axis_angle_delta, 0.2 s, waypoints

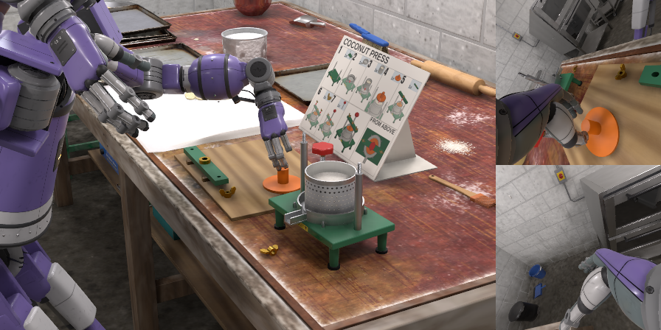R 302 -458 1324, 72 32 -61, 12 -93 -34, 96, tips 15 -12 123, 21 106 124, 4 106 125, -13 107 122. L 495 329 879, 32 -1 -95, 0 100 -1, 35, tips 15 -23 124, 24 -74 125, 6 -74 125, -10 -40 66. Base. Camera 482 -1534 1678, -3 92 -40, 100 3 -3

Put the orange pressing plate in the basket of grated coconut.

right position: 0.0 0.0 0.0
left position: 0.3 0.0 -2.3; rotation: 0.78 -0.56 0.27 0.2; gripper: 3.9; thumb: 0.0 0.4 0.1; index: 0.1 0.0 0.0; middle: 0.0 0.0 0.1; ring: 0.0 0.0 0.1
base: 0.0 0.0 0.0
